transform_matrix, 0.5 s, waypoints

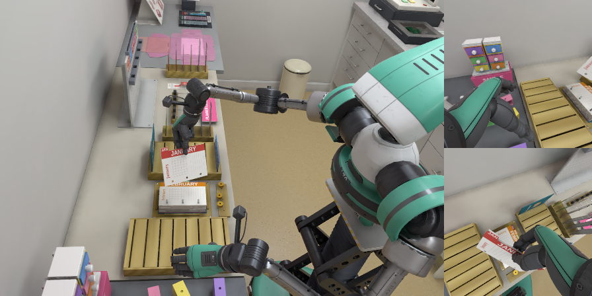R 553 -253 208, -7 55 -83, 43 -73 -53, 0, tips 15 40 124, 23 53 125, 6 54 125, -10 42 56, -22 41 51. L 547 114 170, 0 -56 -83, -100 0 -1, 96, tips 15 12 123, 21 -106 124, 4 -106 125, -13 -107 122, -28 -104 102. Base. Camera 640 632 1001, -18 -73 -65, -98 16 9
right matrix: 0.898 0.433 -0.074 0.553 0.399 -0.731 0.553 -0.253 0.185 -0.527 -0.830 0.208; gripper: 0.000; thumb: 0.015 0.040 0.124; index: 0.023 0.053 0.125; middle: 0.006 0.054 0.125; ring: -0.010 0.042 0.056; little: -0.022 0.041 0.051
left matrix: -0.006 -1.000 0.005 0.547 -0.830 0.002 -0.558 0.114 0.558 -0.007 -0.830 0.170; gripper: 0.096; thumb: 0.015 0.012 0.123; index: 0.021 -0.106 0.124; middle: 0.004 -0.106 0.125; ring: -0.013 -0.107 0.122; little: -0.028 -0.104 0.102
base: 0.000 0.000 0.000

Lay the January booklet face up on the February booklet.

right matrix: 0.996 -0.057 0.065 0.553 -0.086 -0.635 0.768 -0.256 -0.003 -0.771 -0.637 0.092; thumb: 0.016 0.055 0.119; index: 0.022 0.045 0.122; middle: 0.005 0.047 0.121; ring: -0.010 0.043 0.055; little: -0.021 0.041 0.052
left matrix: -0.006 -1.000 0.005 0.547 -0.830 0.002 -0.558 0.114 0.558 -0.008 -0.830 0.171
